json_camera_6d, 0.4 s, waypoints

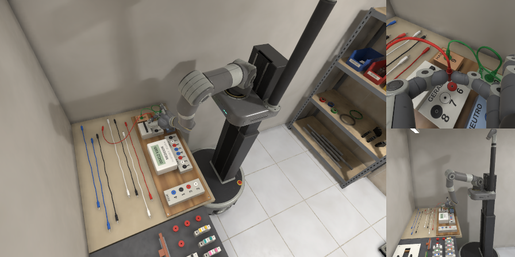R -248 -66 1308, -76 -15 63, 58 -59 56, 4, tips 0 -16 159, 30 103 173, 0 11 161, -30 95 176. Base. Camera 1952, 11 -64 -76
{"arm": {"position": [-0.248, -0.066, 1.308], "rotation": [-0.289, -0.795, -0.533, 0.584, -0.587, 0.560], "gripper": 0.004, "thumb": [0.000, -0.016, 0.159], "index": [0.030, 0.103, 0.173], "middle": [0.000, 0.011, 0.161], "ring": [-0.030, 0.095, 0.176]}, "base": [0.000, 0.000, 0.000]}

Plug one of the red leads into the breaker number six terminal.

{"arm": {"position": [-0.250, -0.062, 1.325], "rotation": [-0.278, -0.796, -0.538, 0.587, -0.584, 0.560], "gripper": 0.000, "thumb": [0.000, -0.004, 0.151], "index": [0.030, 0.106, 0.172], "middle": [0.000, -0.008, 0.149], "ring": [-0.030, 0.091, 0.178]}, "base": [0.000, 0.000, 0.000]}
